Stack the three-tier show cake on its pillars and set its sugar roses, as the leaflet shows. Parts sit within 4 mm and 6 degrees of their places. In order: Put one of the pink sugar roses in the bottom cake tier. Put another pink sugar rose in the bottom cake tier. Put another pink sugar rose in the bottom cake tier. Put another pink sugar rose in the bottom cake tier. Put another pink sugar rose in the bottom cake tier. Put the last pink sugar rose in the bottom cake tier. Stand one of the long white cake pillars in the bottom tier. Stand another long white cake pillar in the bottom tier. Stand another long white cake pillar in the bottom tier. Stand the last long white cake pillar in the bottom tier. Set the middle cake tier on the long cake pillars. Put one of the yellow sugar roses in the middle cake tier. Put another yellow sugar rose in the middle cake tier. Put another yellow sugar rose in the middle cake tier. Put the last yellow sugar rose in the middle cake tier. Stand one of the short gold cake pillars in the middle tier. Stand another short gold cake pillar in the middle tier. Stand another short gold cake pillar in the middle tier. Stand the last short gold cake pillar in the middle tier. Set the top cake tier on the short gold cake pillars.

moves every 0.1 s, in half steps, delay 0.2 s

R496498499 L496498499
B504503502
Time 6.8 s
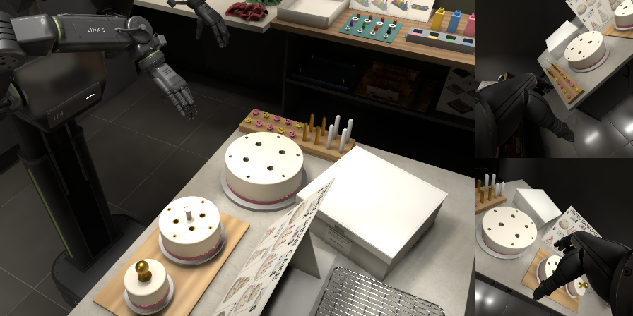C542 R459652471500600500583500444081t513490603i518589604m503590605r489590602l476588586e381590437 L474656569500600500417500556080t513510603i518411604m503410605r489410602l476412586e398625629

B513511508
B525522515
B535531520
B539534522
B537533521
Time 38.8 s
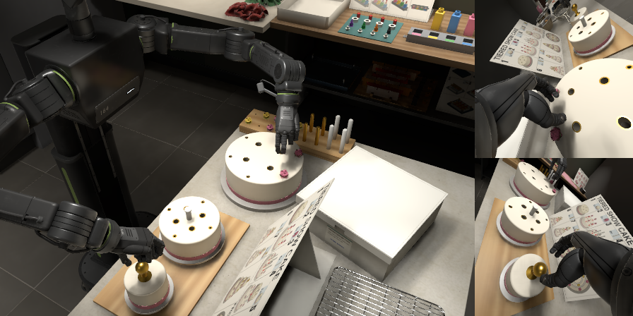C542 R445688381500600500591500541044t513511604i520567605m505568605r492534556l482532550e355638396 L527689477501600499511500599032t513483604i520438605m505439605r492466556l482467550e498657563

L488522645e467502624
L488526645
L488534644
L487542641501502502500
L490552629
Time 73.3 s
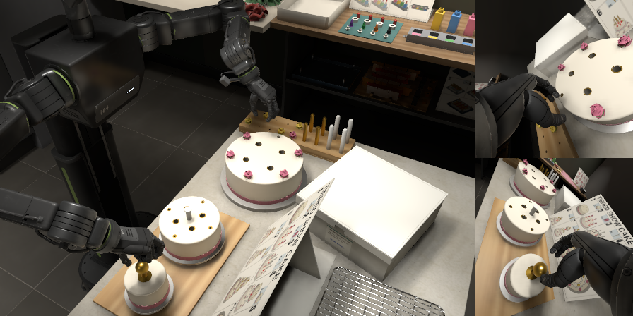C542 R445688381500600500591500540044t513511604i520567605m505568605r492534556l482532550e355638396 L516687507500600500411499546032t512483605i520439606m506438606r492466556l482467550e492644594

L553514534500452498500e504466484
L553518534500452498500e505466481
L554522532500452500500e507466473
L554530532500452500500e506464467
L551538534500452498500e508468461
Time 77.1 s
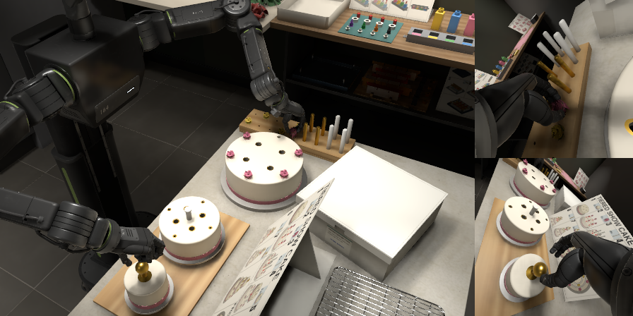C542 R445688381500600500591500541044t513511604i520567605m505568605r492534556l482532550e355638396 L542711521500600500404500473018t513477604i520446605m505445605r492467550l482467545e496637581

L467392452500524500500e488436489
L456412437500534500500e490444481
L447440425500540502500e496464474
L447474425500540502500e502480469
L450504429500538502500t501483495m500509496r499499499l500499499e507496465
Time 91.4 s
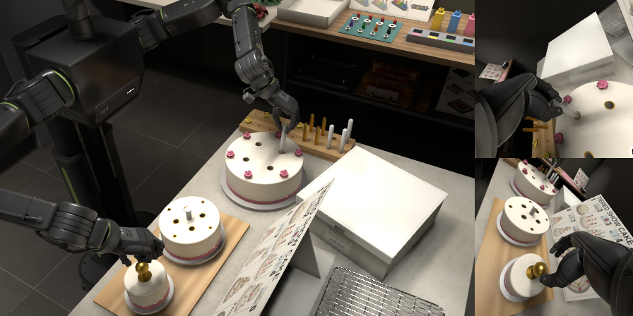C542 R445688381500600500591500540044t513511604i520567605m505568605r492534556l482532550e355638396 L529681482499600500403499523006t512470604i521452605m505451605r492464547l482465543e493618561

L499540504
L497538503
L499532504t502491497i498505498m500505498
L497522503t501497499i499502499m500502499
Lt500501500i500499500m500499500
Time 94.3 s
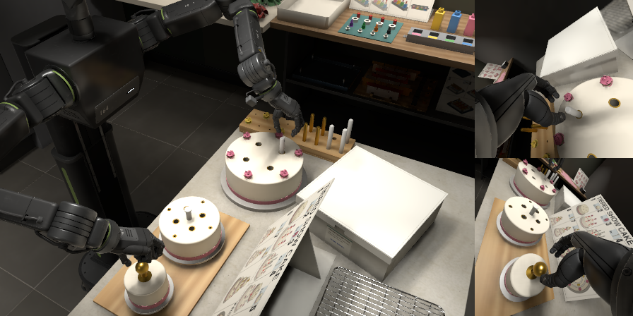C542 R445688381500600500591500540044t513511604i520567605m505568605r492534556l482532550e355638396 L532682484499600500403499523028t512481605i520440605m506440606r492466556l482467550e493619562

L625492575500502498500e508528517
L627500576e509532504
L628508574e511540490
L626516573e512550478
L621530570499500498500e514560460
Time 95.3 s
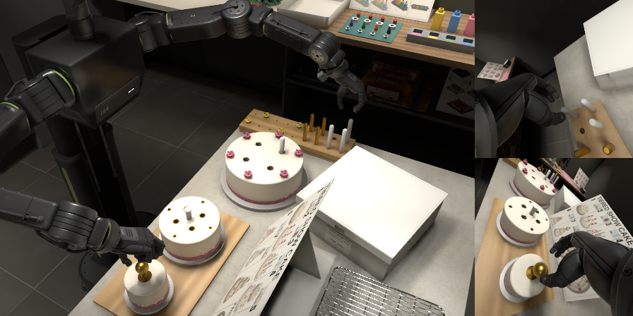C542 R445688381500600500591500540044t513511604i520567605m505568605r492534556l482532550e355638396 L582685511498600499403499525028t512481605i520440605m506440606r492466556l482467550e498635560

hold
hold
hold
hold
hold
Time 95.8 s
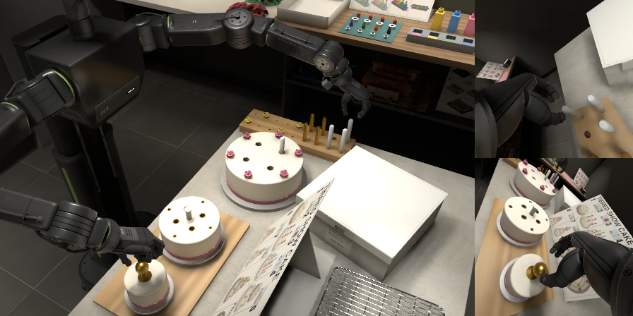C542 R445688381500600500591500540044t513511604i520567605m505568605r492534556l482532550e355638396 L585691513500600500403500525028t512481605i520440605m506440606r492466556l482467550e498640557

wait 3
L495510503
L493522502
L493532502
L495534503t501496500i500503500m500504500
L497534503t501494500i500505500m500506500
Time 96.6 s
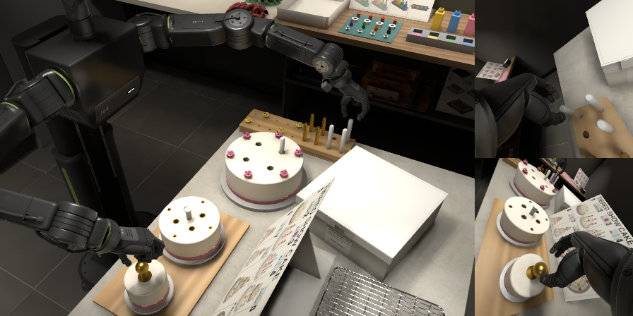C542 R445688381500600500591500540044t513511604i520567605m505568605r492534556l482532550e355638396 L585693513500600500403500525028t512481605i520440605m506440606r492466556l482467550e498641558

L498530501i500505500
L497520503t500495500i500506500m500506500
L495510503t500495500i500506500m500506500
Lt500495500i500506500m500506500
Lt500495500i500506500m500506500
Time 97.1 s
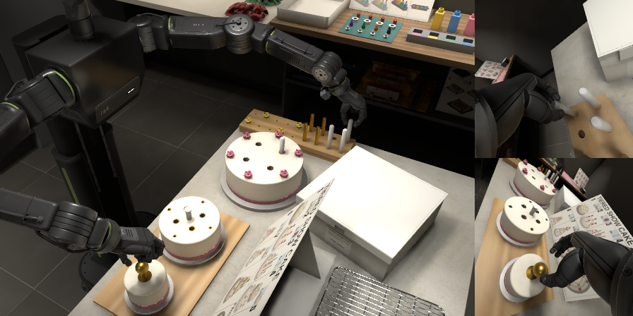C542 R445688381500600500591500540044t513511604i520567605m505568605r492534556l482532550e355638396 L585700513500600500403500525015t513475605i520447606m506448606r492466556l482467550e498645557

Lt499500500i500506500m500502500
L498500501t500496499i500502499m500502499
Lt501490497i499503498m499504497r500500499l500500499
Lt502486495i499503498m499505497r500500497l500500498
Lt501489497m500504498l501500498
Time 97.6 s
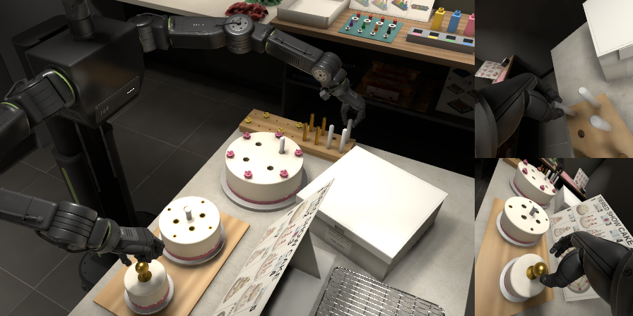C542 R445688381500600500591500540044t513511604i520567605m505568605r492534556l482532550e355638396 L585700513500600500403500525008t513473605i520452606m506452606r492466556l482467550e498645557

Lt501491497l501500498
L495488503r500500498l501500498
L495470503r499500498l500500498
L497450503
L495434503r500500498l500500498
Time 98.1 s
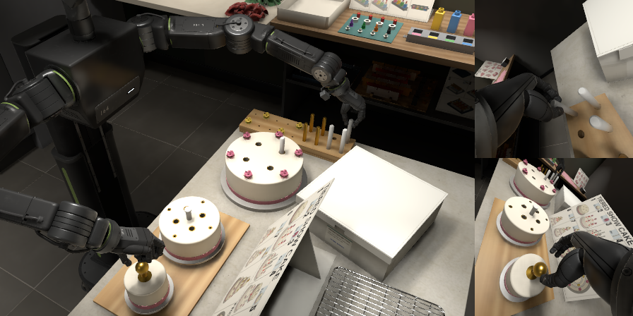C542 R445688381500600500591500541044t513511604i520567605m505568605r492534556l482532550e355638396 L585699513500600500403500525007t513471604i520451605m506452605r492466552l483467547e498645557

L492418500
L485398494e493446502
L473386485t500492497r500499498l500499499e490434506
L457382475500502500500e489428510
L439390462500504500500
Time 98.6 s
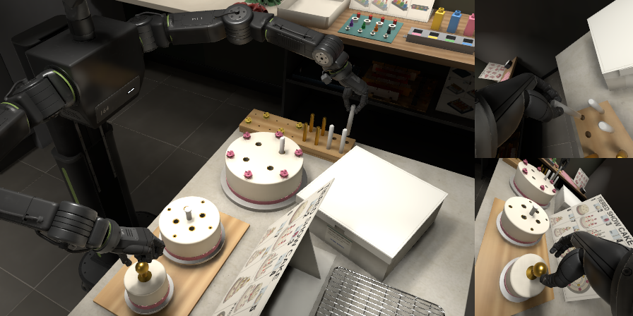C542 R445688381500600500591500540044t513511604i520567605m505568605r492534556l482532550e355638396 L584684512500600500403500525007t513471604i520451605m506452605r492466550l482467545e498638559

L425400452t500490497i499506498m499505498r499499499l500499499
L413418443500504502500t500489497
L403436434500506502500t500488496m499506497r500499499
L396454428500506502500r500499499e484454500
L391468425500506502500e484456492
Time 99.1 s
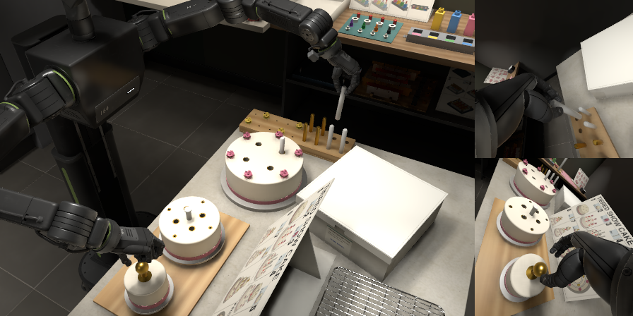C542 R445688381500600500591500541044t513511604i520567605m505568605r492534556l482532550e355638396 L570662502501600500404501527006t513471604i520452605m505452605r491464548l482465543e495623563

L389480424500506502500i498506498
L388492422500506502500
L388502422500506502500
L388512422500506502500e489478462
L389522424500506502500e489482456
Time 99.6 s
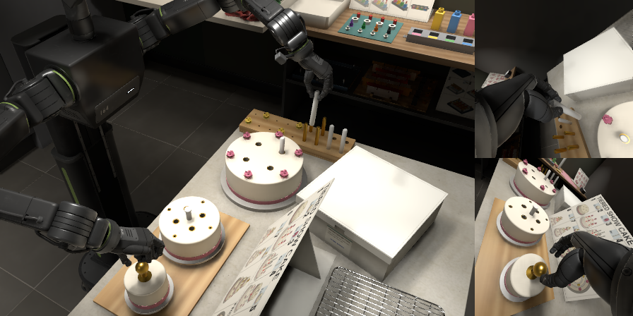C542 R445688381500600500591500541044t513511604i520567605m505568605r492534556l482532550e355638396 L548657486501600500405501531006t513471604i519451605m505452605r491464547l482465543e491614563

L391532425500506502500e490488450
L398544431500506500500e493496447
L410554438e495504447
L431560456500504500500e499512454
L459560475e503518466
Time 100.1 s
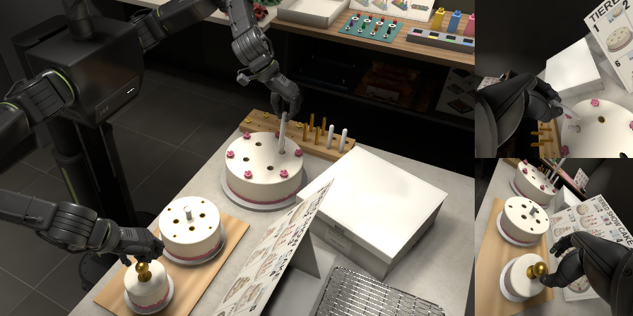C542 R445688381500600500591500540044t513511604i520567605m505568605r492534556l482532550e355638396 L525663470501600500406501535006t513471604i519451605m505452605r491464547l482465543e489610554

L482546491500502502500
L494526500t500493498i500505498m501504499
L497510503
hold
Lt500492498
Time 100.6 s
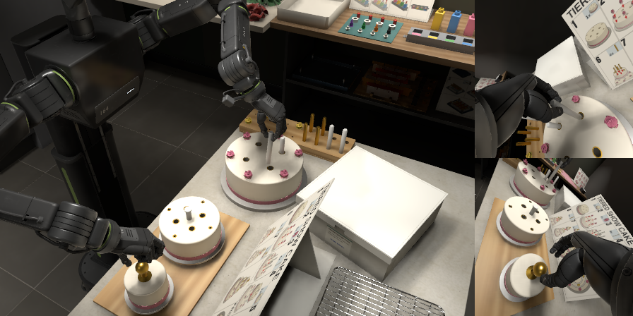C542 R445688381500600500591500541044t513511604i520567605m505568605r492534556l482532550e355638396 L518673465500600500407500536007t513471604i520451605m505452606r491464547l482465543e489612548

hold
hold
hold
L501498504
hold
hold
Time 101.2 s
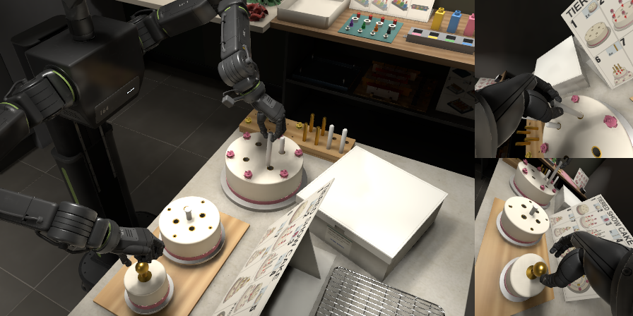C542 R445688381500600500591500540044t513511604i520567605m505568605r492534556l482532550e355638396 L518673465500600500407500536007t513471605i520452605m506452606r491464547l482465543e489613548

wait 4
L501500504
L505502505
L506506508t501491498m499504498
L506508508
L506508508
L505510505
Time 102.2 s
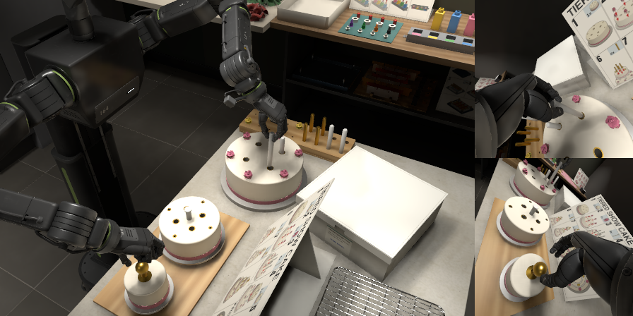C542 R445688381500600500591500540044t513511604i520567605m505568605r492534556l482532550e355638396 L519674466500600500407500536007t513471605i520452605m505452606r491464547l482465543e489613549

L503510505
L499512504
L499512504
L499512504
L499512504
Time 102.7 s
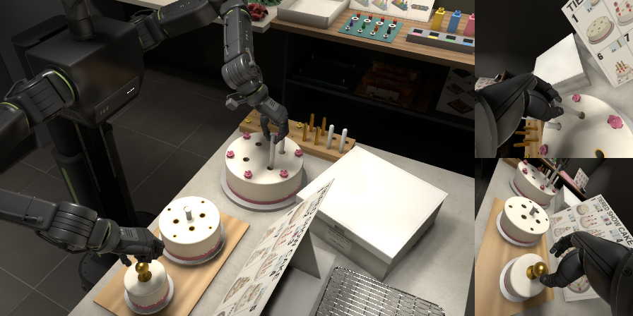C542 R445688381500600500591500540044t513511604i520567605m505568605r492534556l482532550e355638396 L520677466500600500407500536007t513471605i520452605m505452606r491464547l482465543e490614549

L499498504t501490497m500505498
Lt502489496i498505498
hold
hold
hold
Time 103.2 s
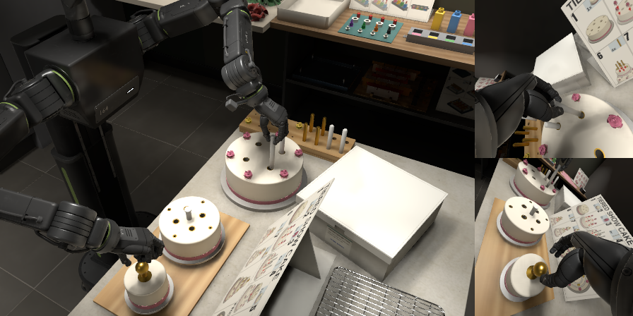C542 R445688381500600500591500540044t513511604i520567605m505568605r492534556l482532550e355638396 L520677466500600500407500536006t514471605i520452605m505452606r491464547l482465543e490615549

hold
L497488503t499492497m500504498
L500480502
L500480502i499505498
Li499504499
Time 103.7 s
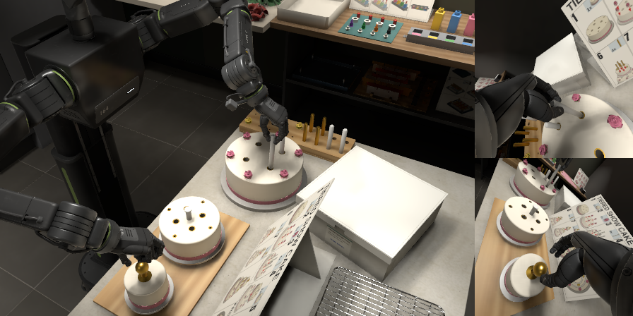C542 R445688381500600500591500540044t513511604i520567605m505568605r492534556l482532550e355638396 L520677466500600500407500536006t514471604i520451605m505452605r491464547l482465543e490615549

hold
hold
hold
hold
hold
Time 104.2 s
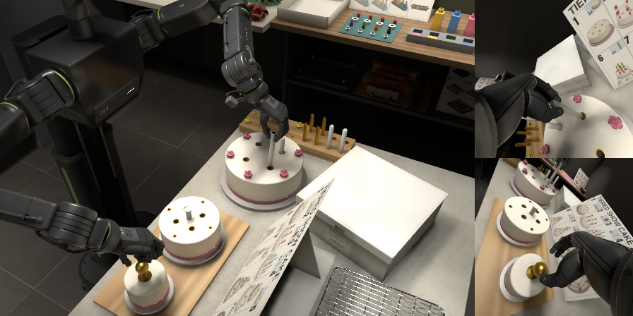C542 R445688381500600500591500540044t513511604i520567605m505568605r492534556l482532550e355638396 L520674466500600500407500536007t513471604i519451605m505452605r491464547l482465543e490614549

hold
L499500504
L498504501
L498508500
L498510500
L500510500
L500510502
L499510504
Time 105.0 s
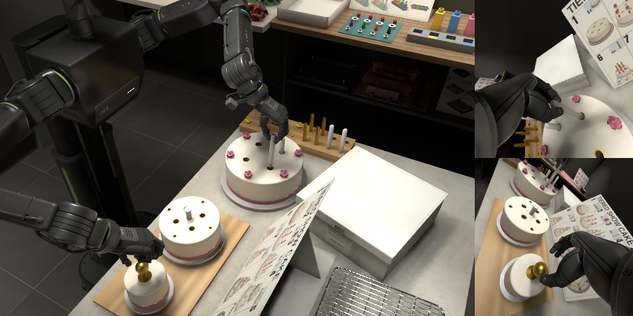C542 R445688381500600500591500540044t513511604i520567605m505568605r492534556l482532550e355638396 L520676466500600500407500536007t513471604i519451605m505452605r491464547l482465543e490614549

L497510503
L497510503
L498510501
L500508502
hold
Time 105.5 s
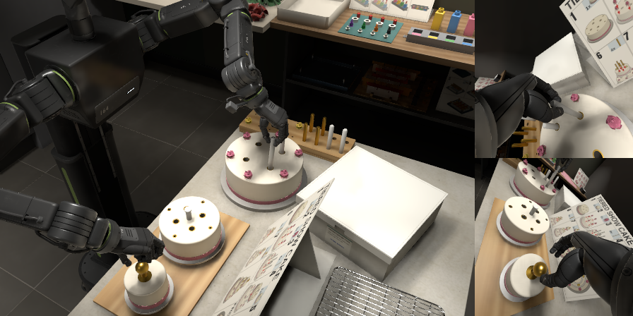C542 R445688381500600500591500541044t513511604i520567605m505568605r492534556l482532550e355638396 L520678465500600500407500536007t513471604i519451605m505452605r491464547l482465543e491616548

L499502504
hold
hold
Lt498492498
L499500504
L495510503
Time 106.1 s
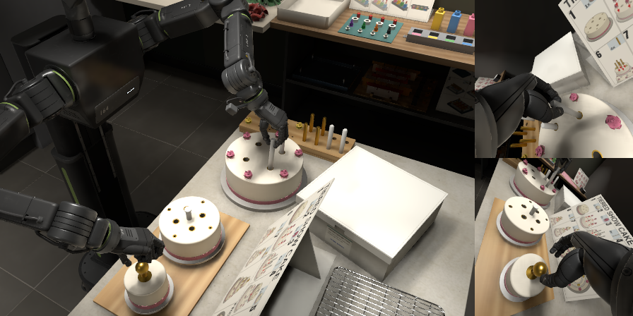C542 R445688381500600500591500540044t513511604i520567605m505568605r492534556l482532550e355638396 L520679465500600500407500536007t513471604i519451605m505452605r491464547l482465543e491616548

L493522502
L493534502t500491497
L495538503e503514488
L497540503t501490497
L499538504i500505499
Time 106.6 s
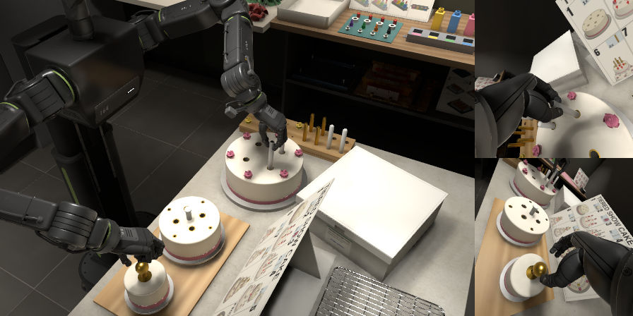C542 R445688381500600500591500540044t513511604i520567605m505568605r492534556l482532550e355638396 L519682465500600500407500536007t512472604i519452605m505452605r491464547l482465543e491618548

L499536504
L499532504t501492498i500504499
L499522504t500497499i499501499m500501499
Lt500501500i499499500m500499500
Lt500501500i499498500m500499500
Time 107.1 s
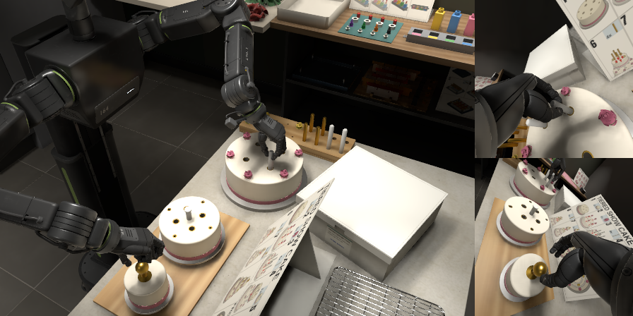C542 R445688381500600500591500540044t513511604i520567605m505568605r492534556l482532550e355638396 L519691465500600500407500536007t512471604i520452606m506452605r491464547l482465543e492621546

Lt500502500i499498500m500498500
Lt500502500i500497500m500497500
Lt500505500i500494500m500492500r500501501l500500501
Lt500504500m500494500r500500503l500501503
Lr500501504
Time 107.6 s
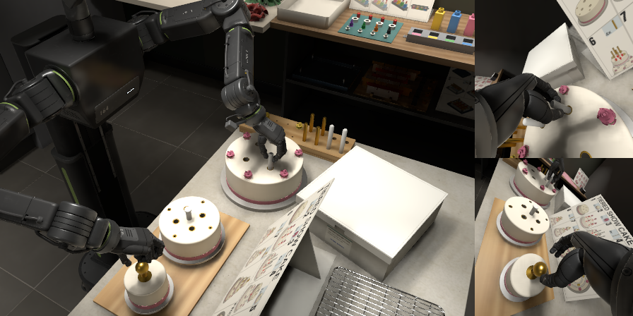C542 R445688381500600500591500540044t513511604i520567605m505568605r492534556l482532550e355638396 L519692465500600500407500536013t512474605i519448605m506449605r491464547l482465543e492622546

Ll501501504
Li501500500r500502504l501501503
Ll500501503
Lr500501503l500501502
hold
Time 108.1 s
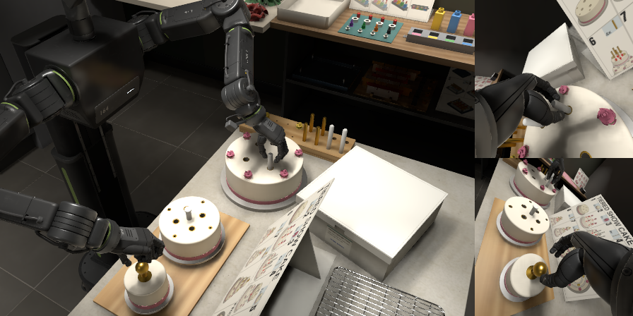C542 R445688381500600500591500541044t513511604i520567605m505568605r492534556l482532550e355638396 L519692465500600500407500536021t512478605i520444606m506444605r492466553l482467548e492622546

hold
L499480504t501503500i500496500m500497500r500500501
L501460504l500499501
L510442511500498500500
L526438519500494500500t500501500e494474517
L555444537500490500500e498482524
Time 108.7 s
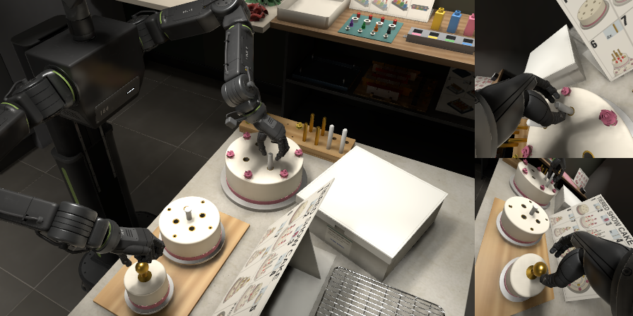C542 R445688381500600500591500541044t513511604i520567605m505568605r492534556l482532550e355638396 L520689466500600500407500536027t513480605i520441606m506441605r492466555l482467550e492621547

L583454554500484500500e502492532
L603468567500480500500e508506535
L612480572500478500500e509514529
L613490574500478500500e509518521
L615496575500478498500
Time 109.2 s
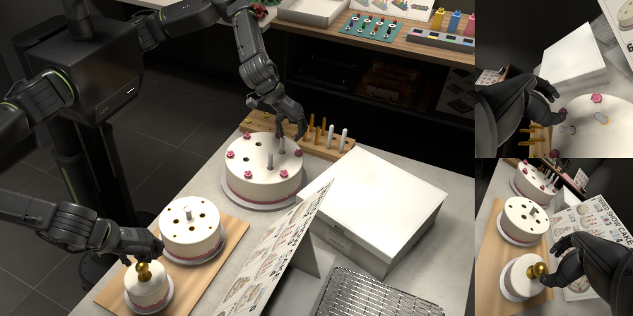C542 R445688381500600500591500540044t513511604i520567605m505568605r492534556l482532550e355638396 L534679474500600500404500527028t513481605i520440606m506441605r492466555l482467550e492617553

L613502574499478498500
L616508573499478498500
L616516573499478498500
L612526572500478498500
L601538567500480498500
